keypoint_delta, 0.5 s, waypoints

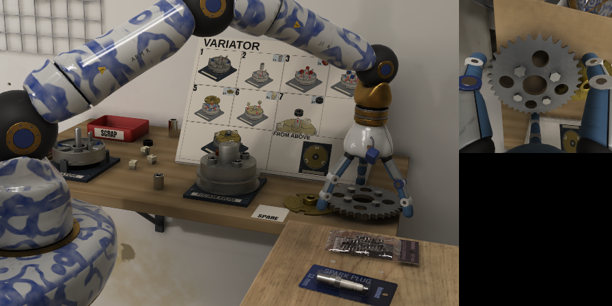R 260 449 1084, 0 100 0, -79 0 62, 142, tips 0 -89 143, 75 43 144, -75 43 144. Base. Camera 473, 1 32 95, 100 -3 0

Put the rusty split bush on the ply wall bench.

R500469500t500500499i503502498m498502498 B500500500
